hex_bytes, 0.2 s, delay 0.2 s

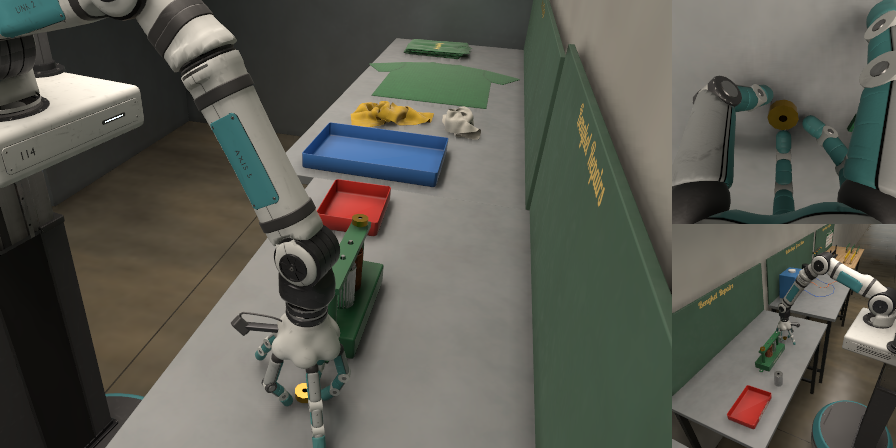R -25 658 623, 0 100 0, 86 0 50, 43, tips 0 -31 147, 100 -32 139, 18 23 146, -17 23 146, -103 -33 137. Base. Camera 676, 2 50 87, 100 -3 0

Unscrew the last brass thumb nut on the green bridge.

81F8245DA800800800B5C8008008008108017FA800800800800800800800800800800800800
